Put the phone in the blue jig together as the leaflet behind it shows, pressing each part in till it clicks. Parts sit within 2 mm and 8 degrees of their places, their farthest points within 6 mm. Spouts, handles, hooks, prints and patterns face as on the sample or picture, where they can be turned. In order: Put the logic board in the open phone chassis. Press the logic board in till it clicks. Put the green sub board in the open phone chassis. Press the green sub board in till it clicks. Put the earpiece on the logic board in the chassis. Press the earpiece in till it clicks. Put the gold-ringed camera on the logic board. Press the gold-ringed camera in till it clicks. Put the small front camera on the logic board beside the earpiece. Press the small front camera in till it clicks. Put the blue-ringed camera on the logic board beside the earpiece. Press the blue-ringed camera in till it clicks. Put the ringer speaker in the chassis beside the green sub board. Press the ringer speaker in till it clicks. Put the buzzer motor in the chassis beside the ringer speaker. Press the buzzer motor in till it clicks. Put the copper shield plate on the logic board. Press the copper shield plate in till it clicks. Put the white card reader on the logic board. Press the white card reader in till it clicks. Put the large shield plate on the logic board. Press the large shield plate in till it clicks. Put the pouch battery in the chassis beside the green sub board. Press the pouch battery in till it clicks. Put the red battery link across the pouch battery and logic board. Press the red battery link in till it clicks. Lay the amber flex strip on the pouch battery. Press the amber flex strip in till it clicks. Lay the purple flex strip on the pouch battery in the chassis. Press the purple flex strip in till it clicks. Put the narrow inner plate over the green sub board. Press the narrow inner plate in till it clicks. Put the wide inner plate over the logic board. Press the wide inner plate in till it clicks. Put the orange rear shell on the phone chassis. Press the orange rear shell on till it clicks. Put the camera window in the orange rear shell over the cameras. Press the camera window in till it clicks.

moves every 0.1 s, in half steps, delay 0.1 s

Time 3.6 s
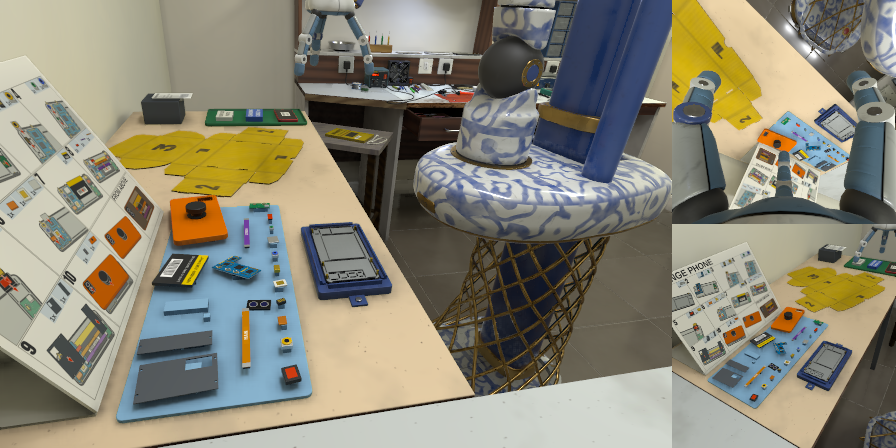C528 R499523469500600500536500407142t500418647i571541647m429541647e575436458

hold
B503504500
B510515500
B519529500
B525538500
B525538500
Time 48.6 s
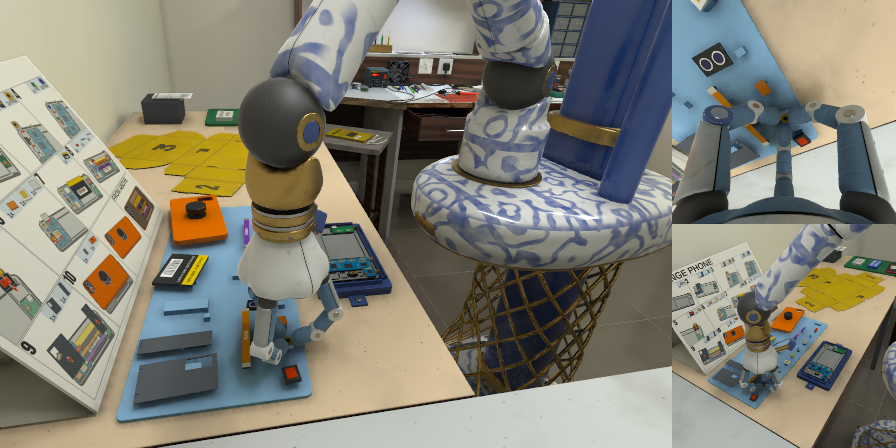C528 R490582341500600499566500425011t500487633i512507633m489507633e532467387

R509482522
R518482543500498500500
R527482569
R535484589
R541486600502498499500
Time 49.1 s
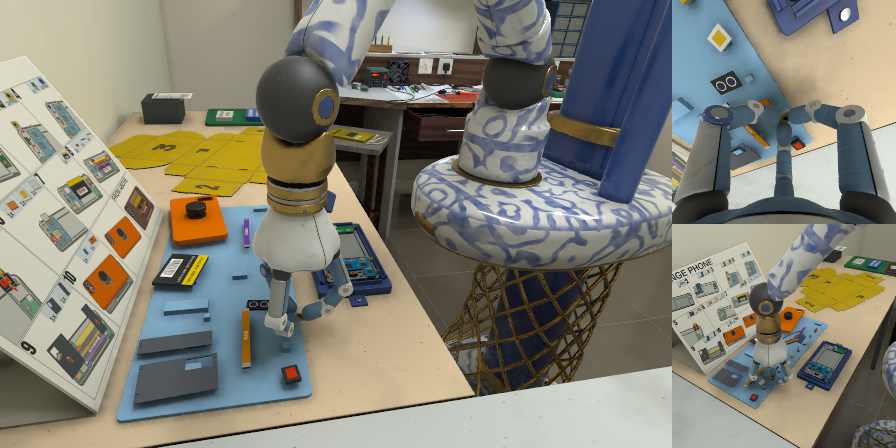C528 R494578349499600499566500425011t500487633i512507633m489506633e535460393

R540490598i497498498m504498498
R533496582m504498497
R524504560
R512510532
R505514509i496498497e501504489
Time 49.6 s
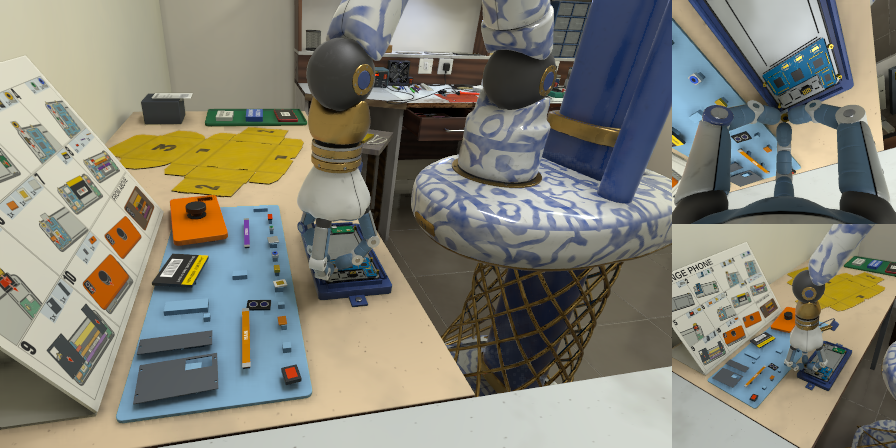C528 R503576372499600499567500426011t500487633i512507633m489506633e541450405

R500510500e500504487
hold
hold
R500500500t500502499i498498498m503499498
hold
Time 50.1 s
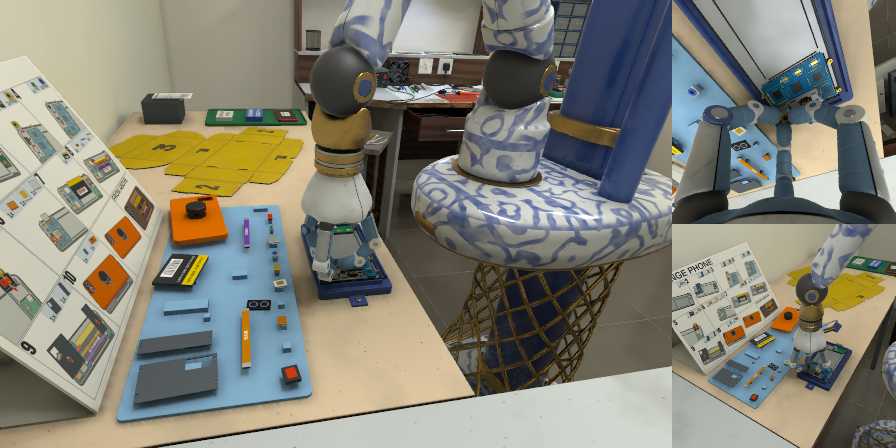C528 R503578373500600500567500426011t500487633i512507632m489506633e541450404

hold
R500504500
R499510503
R499510503
R498508501t500501499m502499499
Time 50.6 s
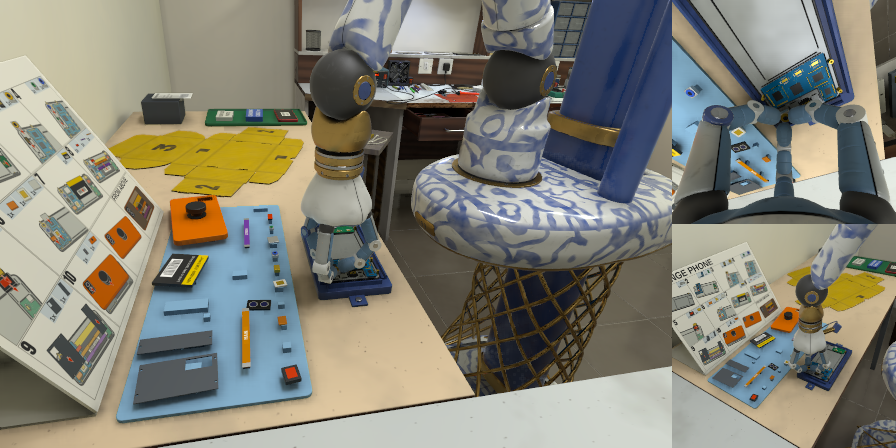C528 R503579373500600500567500426011t500487633i513507632m489506633e540451403

R500504500i499499500m501500500
Rt500499500i500501500m499500500
Ri501501500m498501501
Rt500498500i502501500m497502501
Rt500497500i503501500m497502501
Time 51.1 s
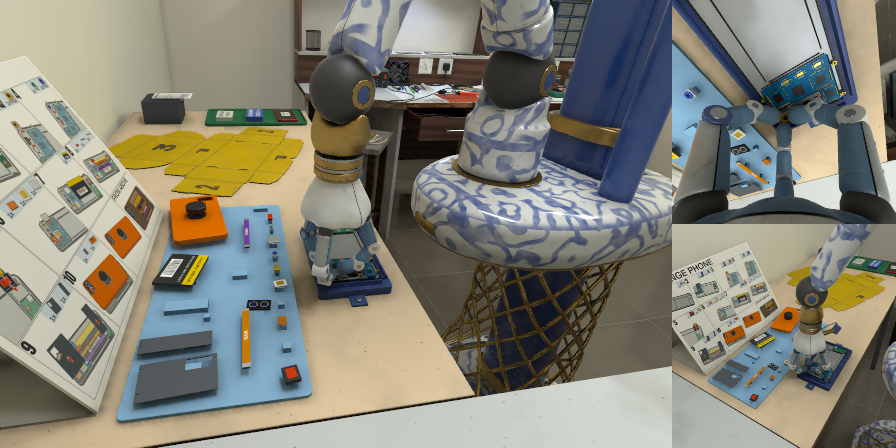C528 R503580373500600500567500426012t500486633i513507632m489506632e540451403

Ri501500500m497502501
Rm497502501
R500498500i499500500
R500492500i500501500m499500500
R500488500
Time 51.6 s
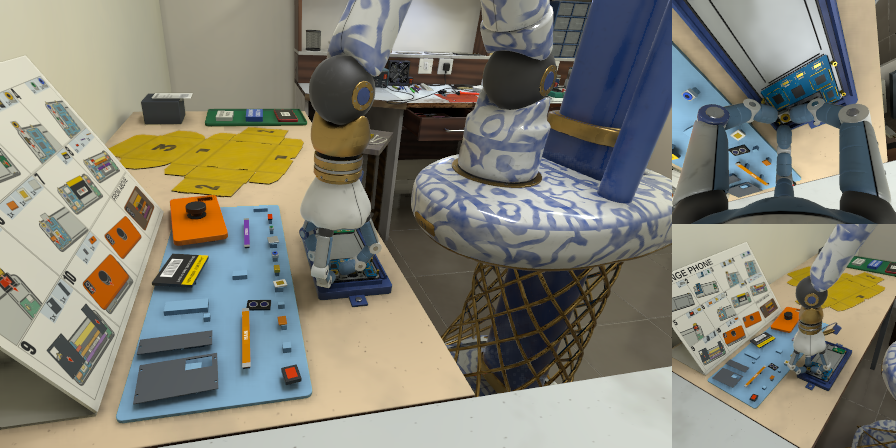C528 R503580373500600500567500426018t500483633i515508632m485509633e540451403

hold
hold
hold
R500498500t500505500i496498500m505497500
R500496500
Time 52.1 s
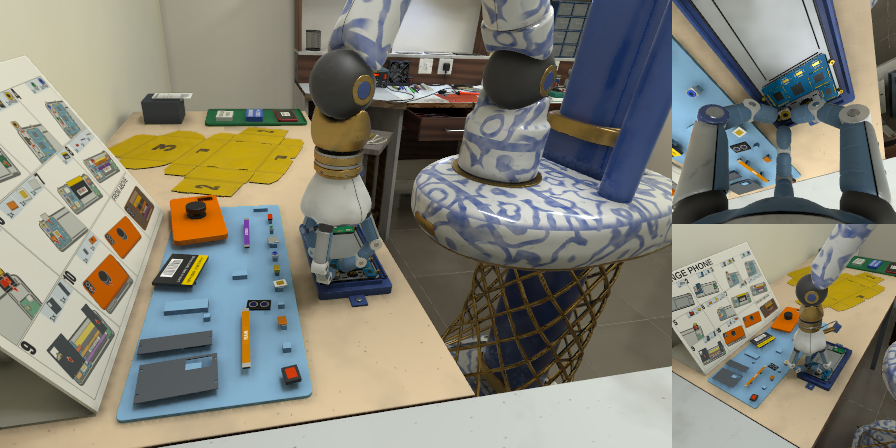C528 R503579373500600500567500426018t500483633i515508632m485508633e541451403

Rt500505500i496498500m505497500
Rt500505500i496497500m505497500
R503500501t500504500i496497500m505497500
Rt500505500i496497500m505497500
Rt500505500i495498500m504498499
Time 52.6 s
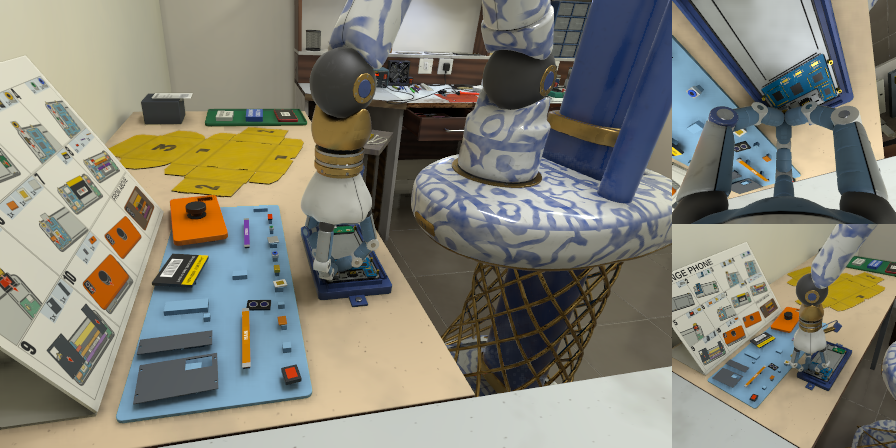C528 R504578373500600500567500426002t500491633i508505633m493504633e541450404

Rt500501499i499500499m502499498
R500504500t500503497i496498497m505497496
R500508500i496497497m506496496
R500510500
R500510500m505497497
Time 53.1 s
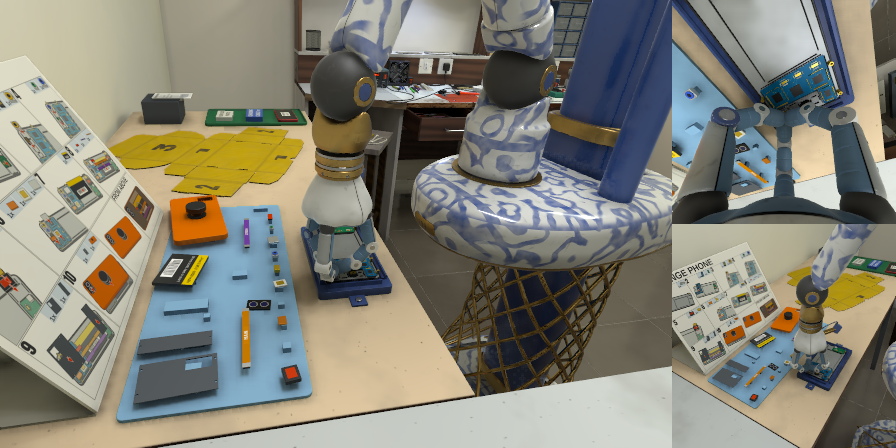C528 R504579373500600500567500426000t500493633i507504633m494504633e540451403

R501512502
R501514502t500508495i489494492m511493492
R501518502t500513491i483491486m517490485
R501520502t500516489i480489483m520488482
R503524501t500514490
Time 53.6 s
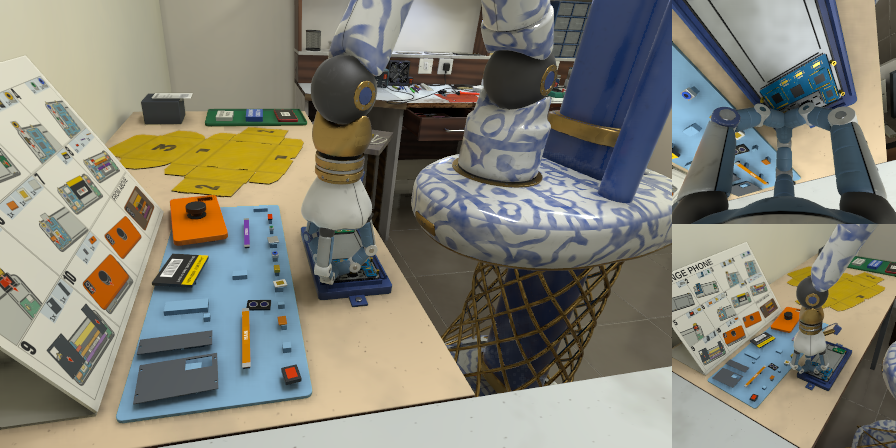C528 R504580373499600499567500426000t500494631i506503631m495503631e540451403

R503526501
R501528502
Ri482490485
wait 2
R503506503
R501488504m519489484
R501478504t500509494i487493490m513492489
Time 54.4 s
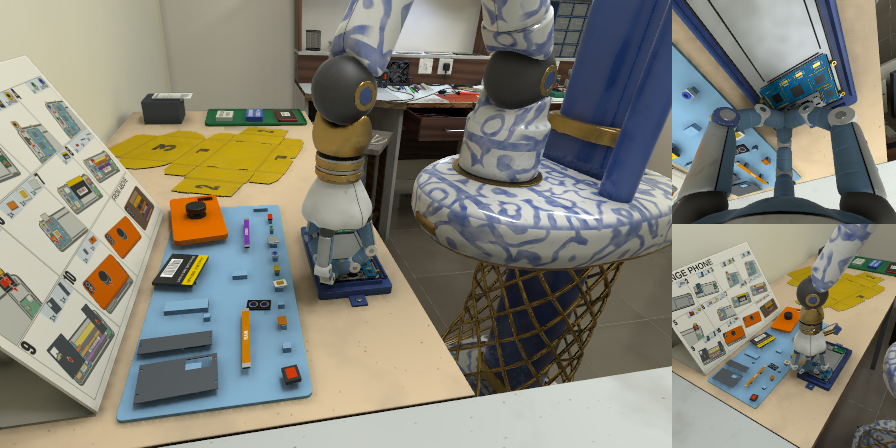C528 R504580373499600499567500426000t500494631i506503631m495503631e540451403

R497474505500504500500t500499498i498499497m502499496
R486482515500514500500t500492501i505504501m493503500
R474490531500528500500t500492501i506504501m493504500
R458494553500546500500
R445498570500562500500m497502501
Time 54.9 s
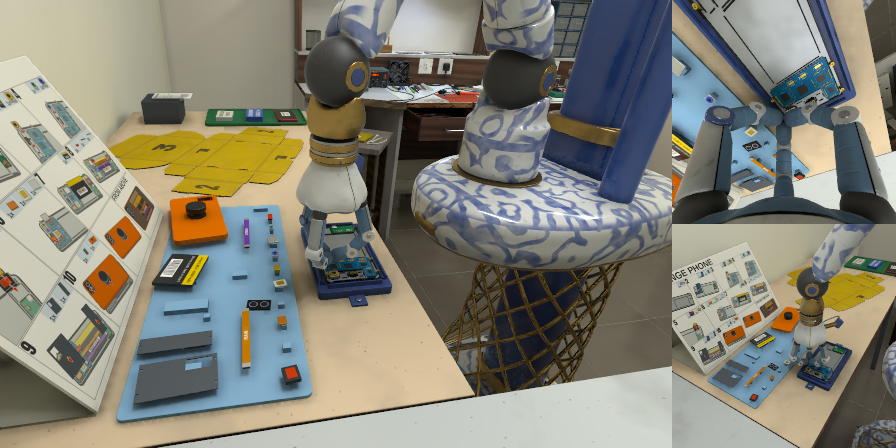C528 R501576377500600500559500419007t500488632i510506632m490505632e542449406

R434502582500572500500
R432504587500578500500
R433506585500576500500
R439508577500568500500
R451510562500554500500
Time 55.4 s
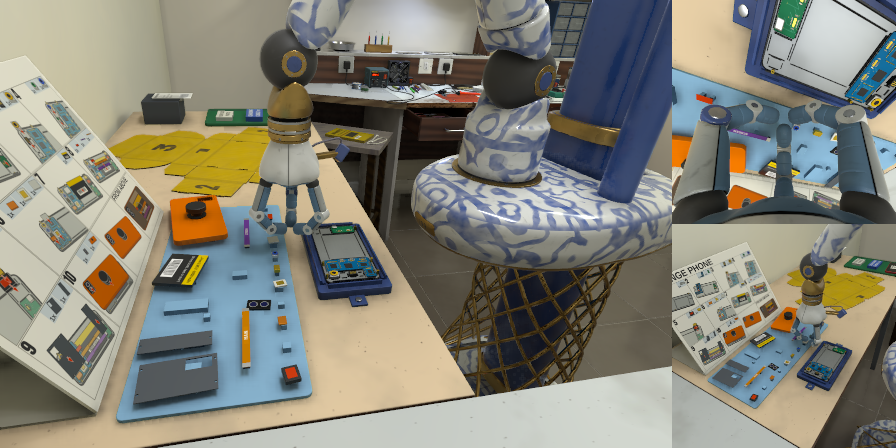C528 R485576398500600499498499400013t500485633i512507633m488507632e535451412

R466512545500538500500
R482514523501520502500
R494516506e492510488
Re496506489
R502504499500500500500
